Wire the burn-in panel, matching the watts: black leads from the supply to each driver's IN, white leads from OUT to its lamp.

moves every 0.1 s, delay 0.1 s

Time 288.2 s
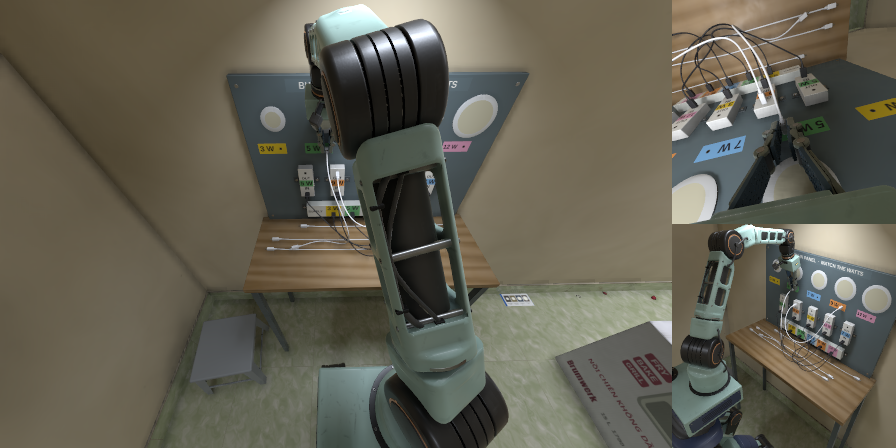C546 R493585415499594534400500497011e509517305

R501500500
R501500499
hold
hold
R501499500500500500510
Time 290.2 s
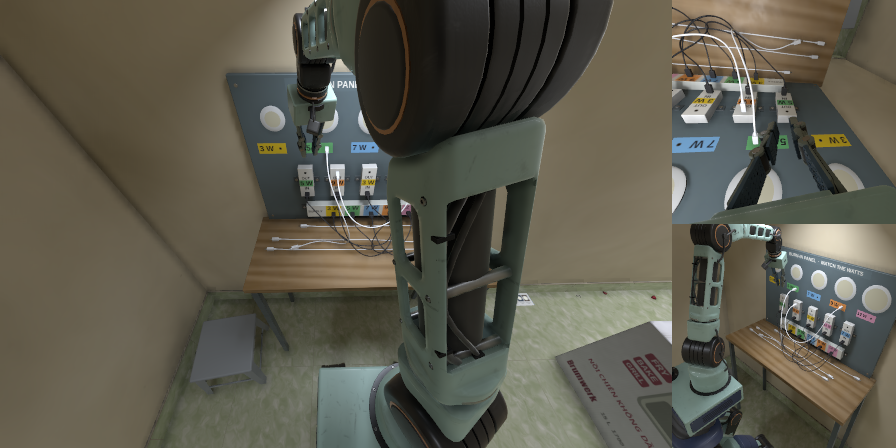C547 R480581398484591538408500462021e516507288

R481538481499485500500
R481540481499486499500
R481541482498486499500
R482543483498485500500
R485544485499484500500
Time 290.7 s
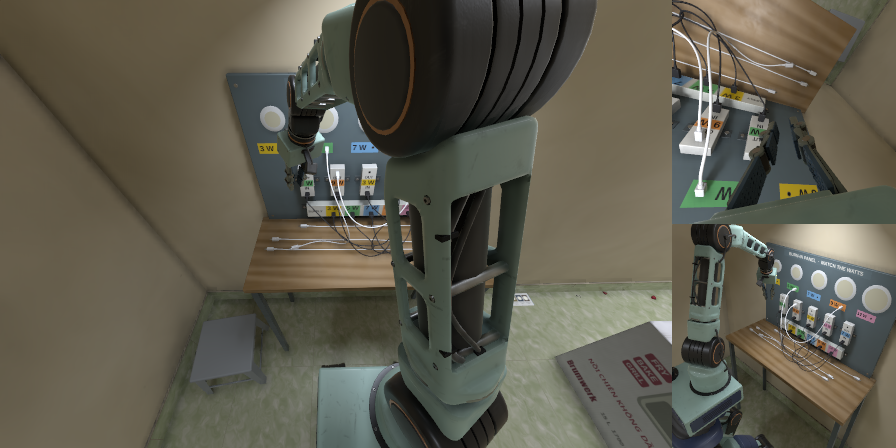C547 R469603387476592530422500437021e516508288

R486544486499484500500e493508515
R487546488499484500500
R489546491500484500500
R492546493500484500500
R493545495500485500500
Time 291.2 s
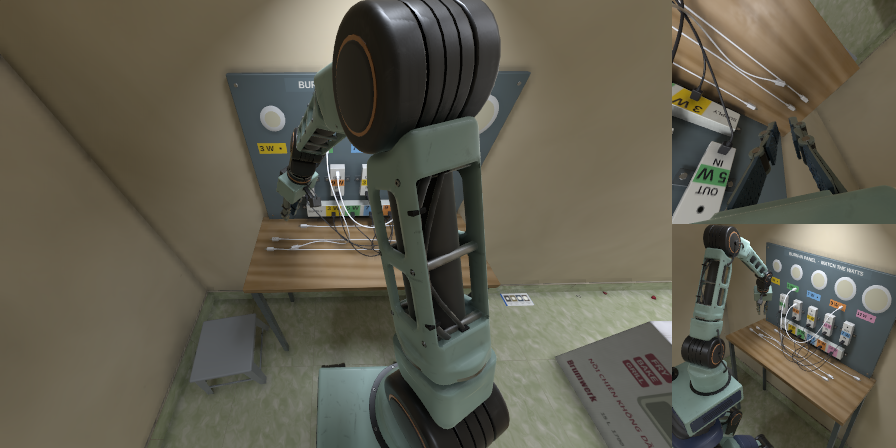C547 R462628381468593521445500416021e513513298

R494543497500486500500
R497540498500488500500
R499535500500490500500
R499529500500492500500
R499520500500494500500
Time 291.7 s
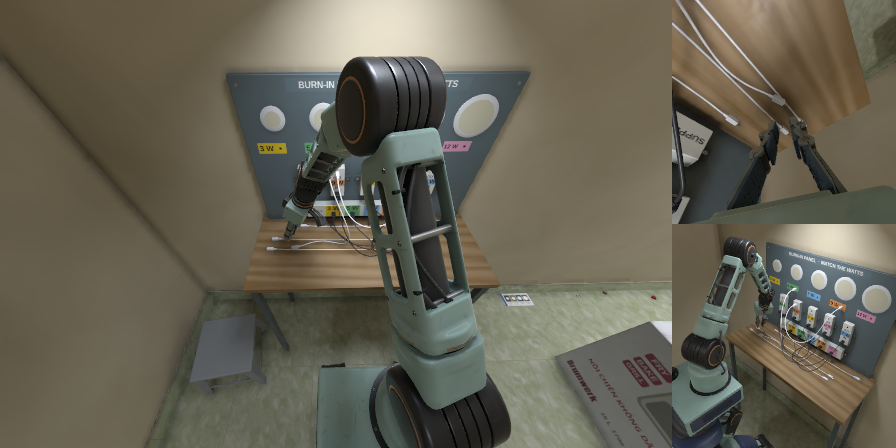C547 R460651380465593512467500406021e513525316

R500510500
R500503500
hold
hold
R499501498500497500497
R498503497500493500492
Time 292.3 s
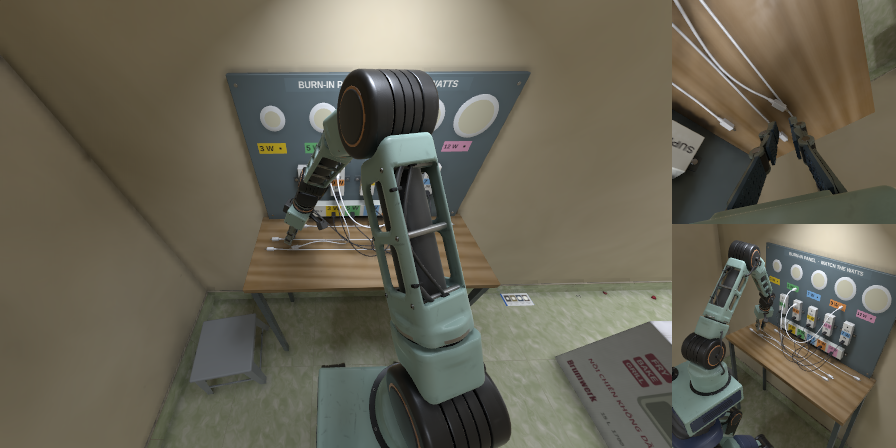C547 R460654380464593511470500405021e514526318

R496505495500489500500
R495507494500485501494
R495508493500484500500
R495507493500485500492
R494507493500485500500
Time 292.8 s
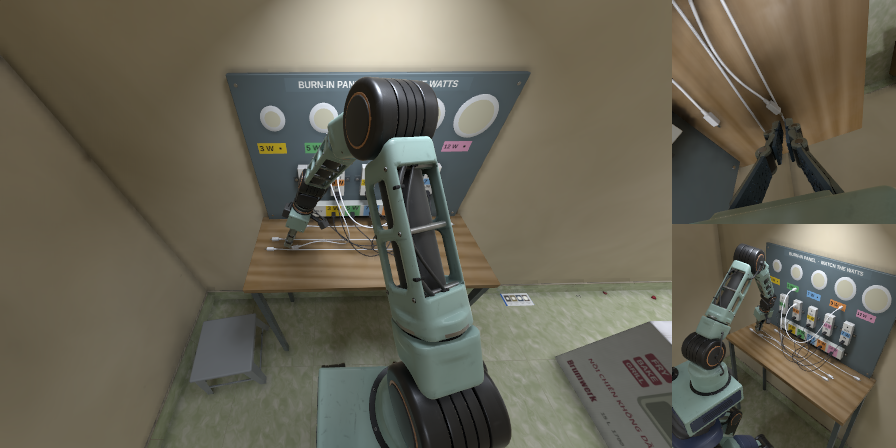C547 R458657377463593503492500400007e516530322

R496509494500486500500
R497511496500490500500
R498511496500494501500
R499510498
R500508501500500500530
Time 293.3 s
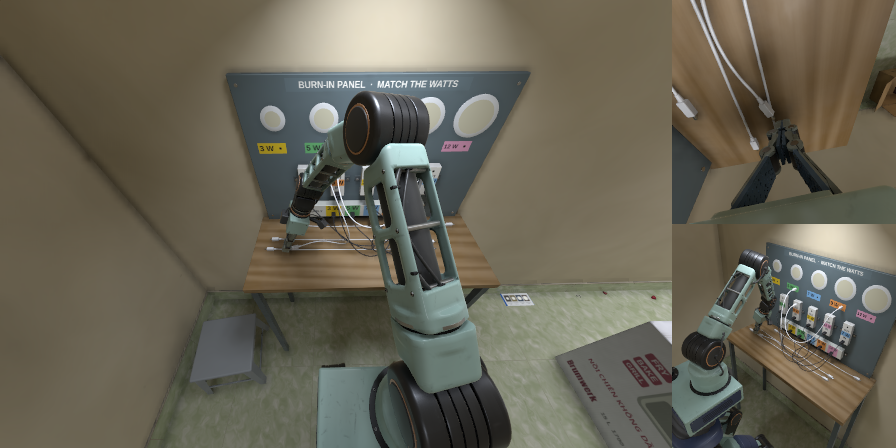C547 R455663374463593494514500401000e516536327

R498504505
R497501507
R501500506
R505500505
R510501505
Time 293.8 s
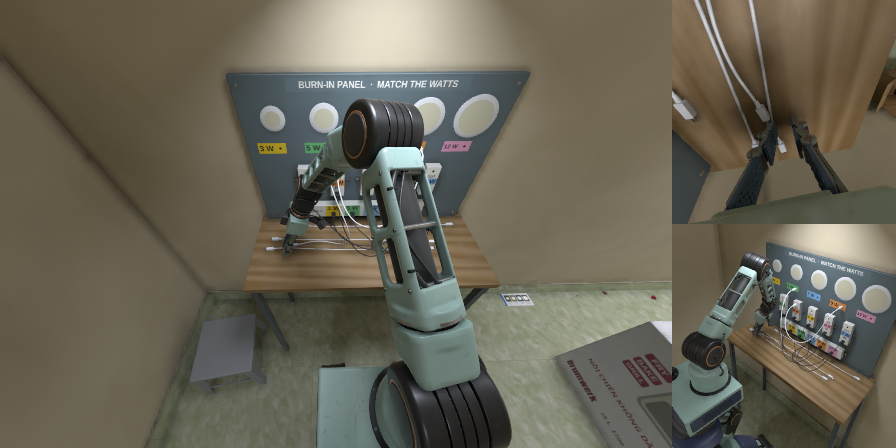C547 R455664376463593494514500401030e516537328

R513501505e504499500
R515501506
R514501506
R511501505
R508501503
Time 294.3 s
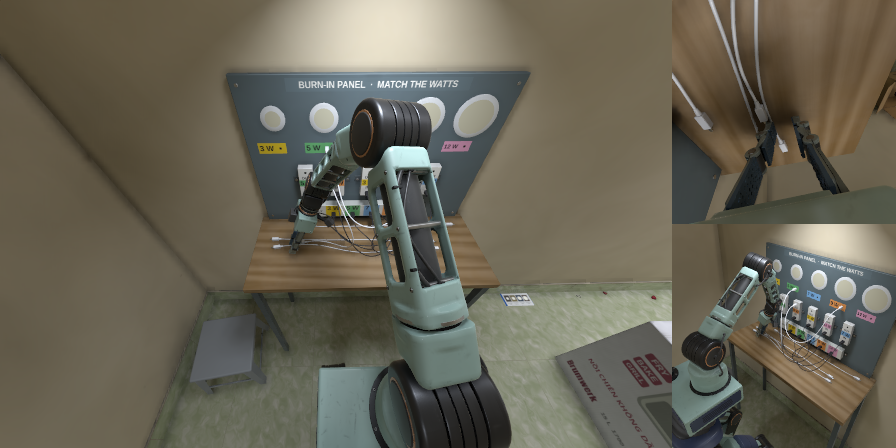C547 R461664379462593495514500401030e519537329

R504501502
hold
hold
R500501500500500500470
hold
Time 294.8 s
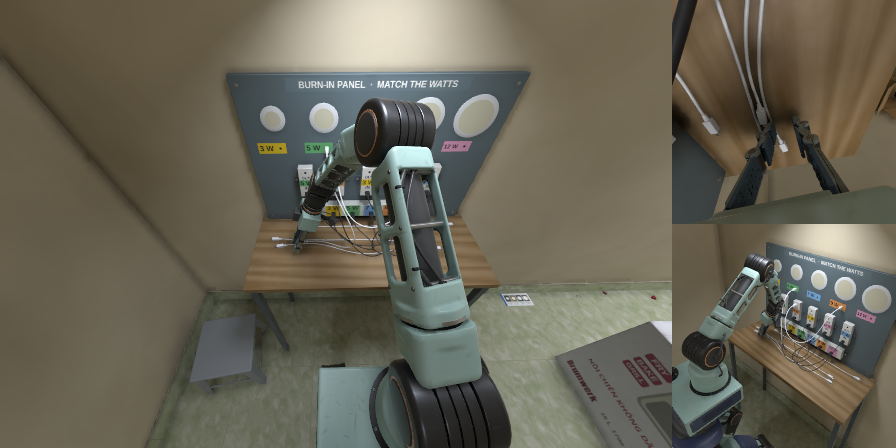C547 R464664380463593495514500401030e520538330

hold
hold
hold
hold
hold
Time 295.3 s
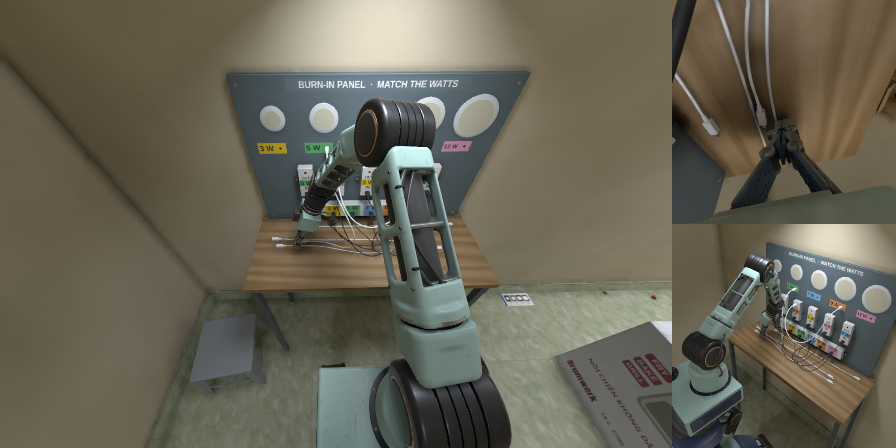C547 R464665380462593495514500401000e520538330

hold
R500499500500500500530
hold
hold
hold
hold
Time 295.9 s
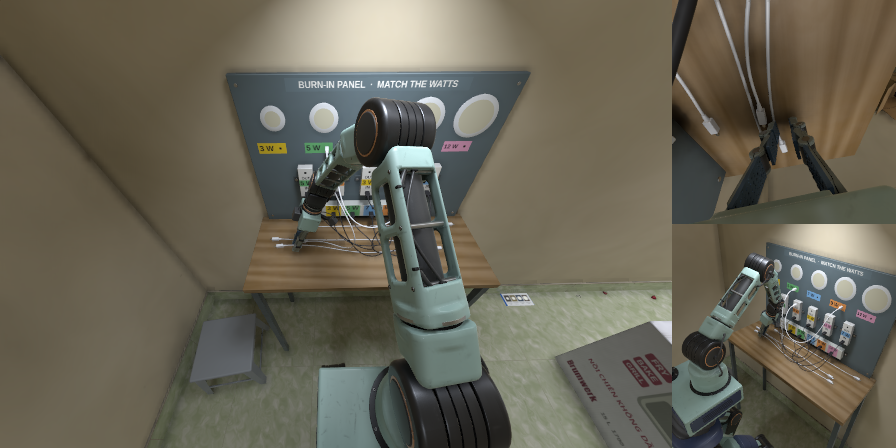C547 R464664380462593495514500401027e520538329

hold
R499498500
R498493500
R496487499
R495481499
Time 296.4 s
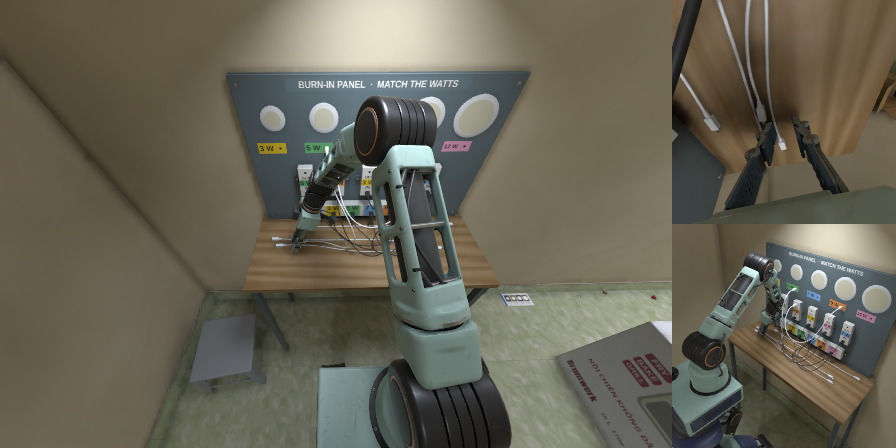C547 R463662380462593495514500401030e520537329

R494480499
R495483500
R497490500
hold
hold
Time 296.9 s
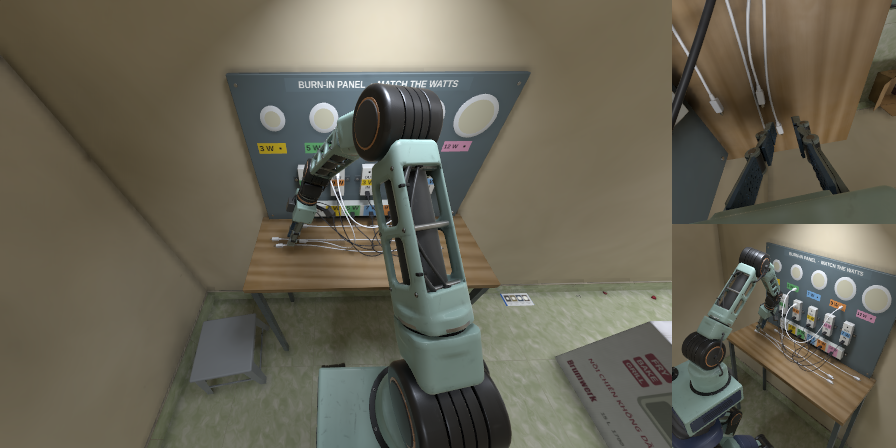C547 R461654380463593495514500401030e519532325

hold
hold
R500504504500503500491
R500508509500506500477
R500513514500509500500
R500515517500511500480
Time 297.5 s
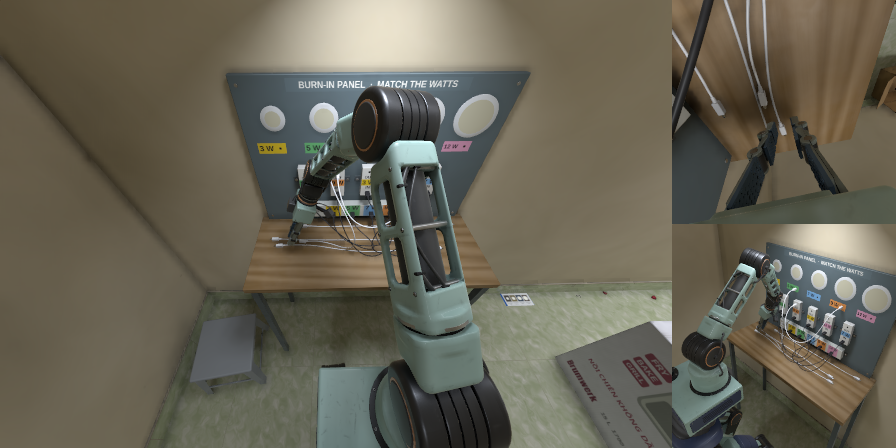C547 R461656381462593496509500400020e519533326

R499517512500509500500
R499515507501505500500
R500511503501502500500
R501508501500501500524
R501505502
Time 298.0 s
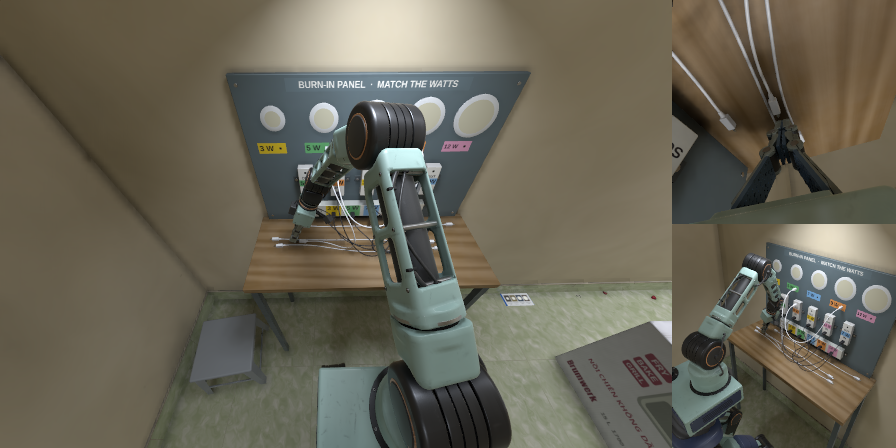C547 R460664387462593501496500400000e517539330

R501501504
R503500502
R507501501
R512501500
R515501499
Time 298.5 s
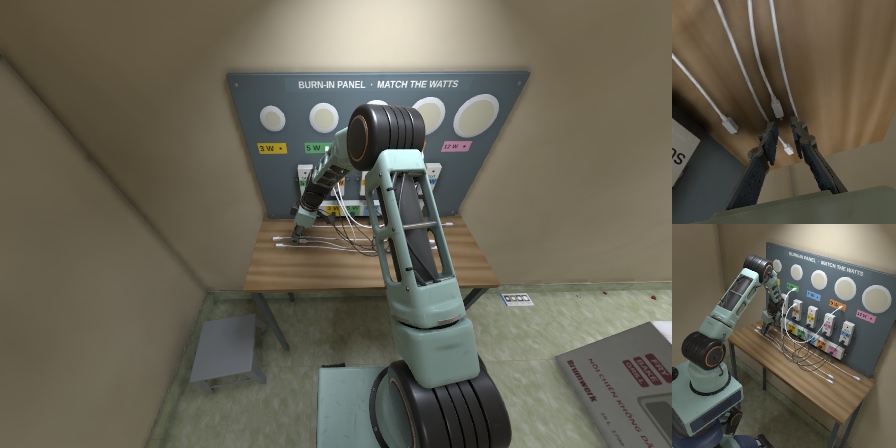C547 R462664388462593501496500400024e518540330

R516501499
R515501499
R512501499
R509501500
R505501500
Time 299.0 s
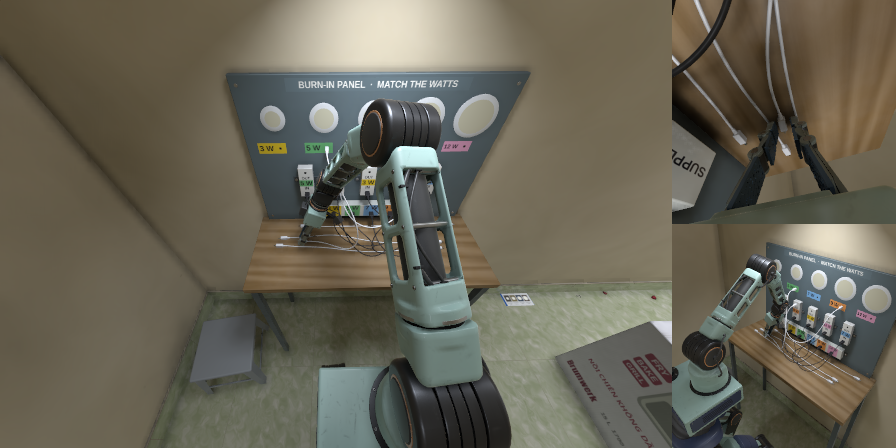C547 R469665388462592502496500400024e523538330

hold
hold
R500501500500500499476
hold
hold
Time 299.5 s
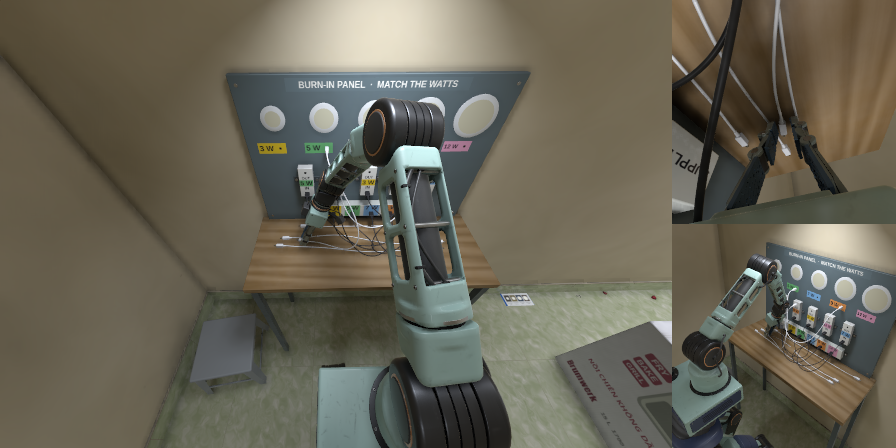C547 R470665388462593502496500400023e523538330

hold
hold
hold
hold
hold
R498493497
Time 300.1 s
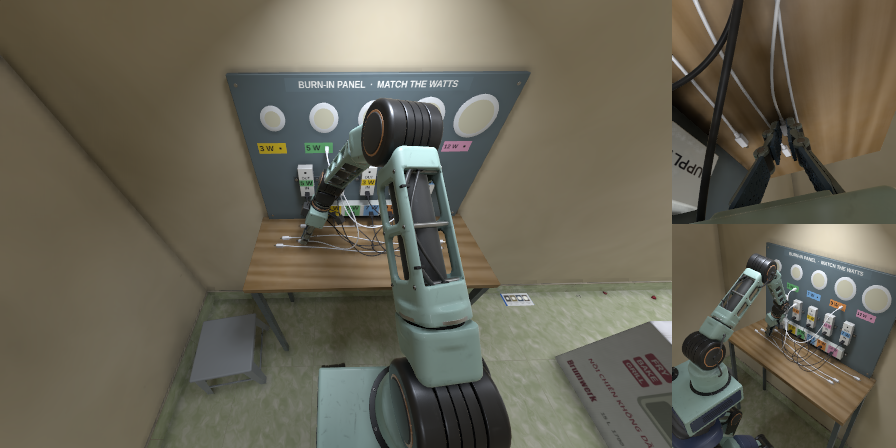C547 R470665388463593502496500400011e523538330

R496486493
R493476487500503499500
R490468483499507498500
R489461481499512497500
R489461481499515497500e481468461
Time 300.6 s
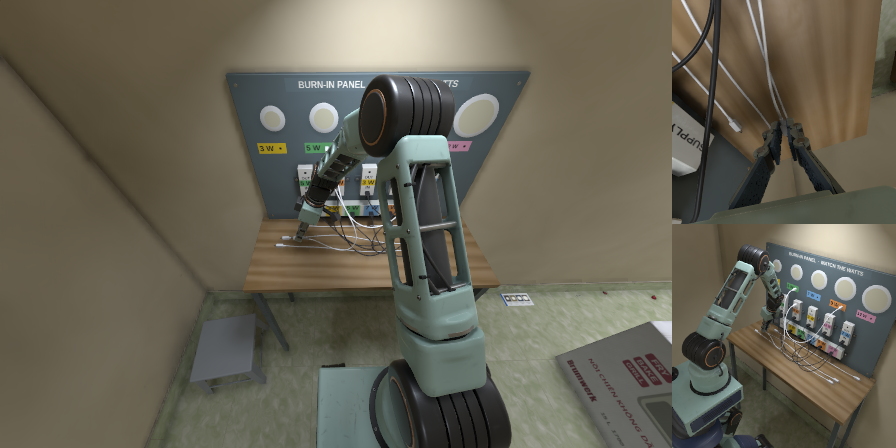C547 R467653381465593504488500401011e521529323

R491463485499516498500
R494466490499517499500
R498470495500518500500
R500472497500518501500
R501473500501517501500
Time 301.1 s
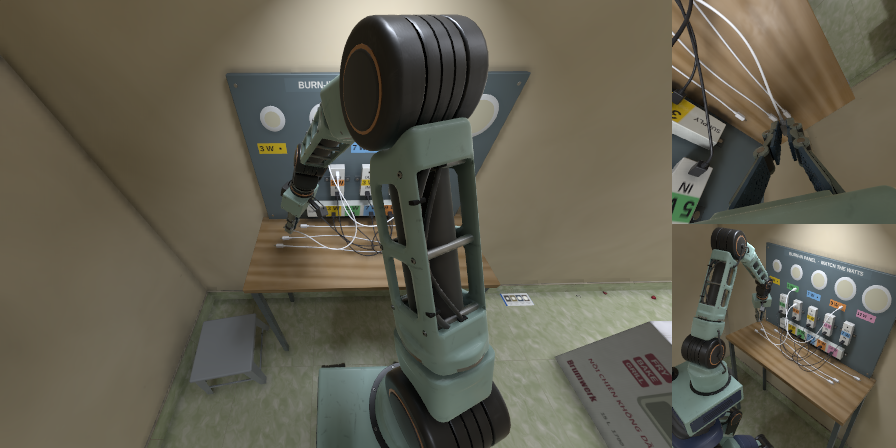C547 R463633375469594515457500410011e514515303

R502475502501517501500
R503477505501518501500
R504479508501518501500
R506481511501518501500
R507482514501518501500
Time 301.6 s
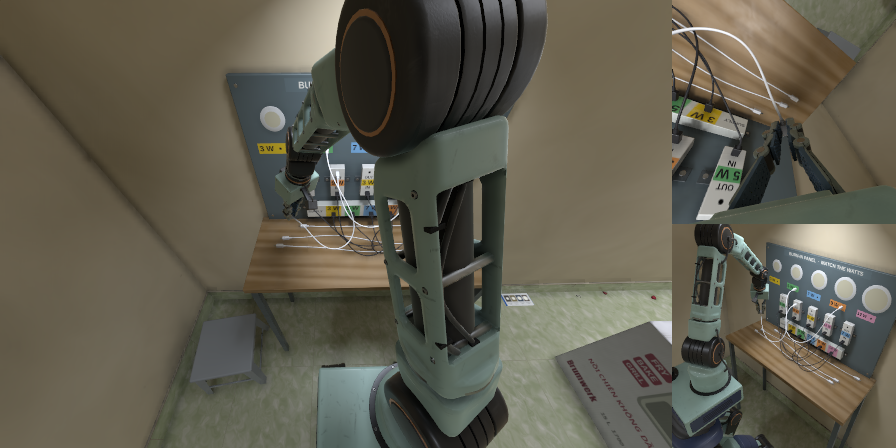C547 R465620378474593526429500430011e513509291

R507483516501518501500
R509485518501518501500
R509487519501518500500
R509487519501518500500
R509486519501518500500
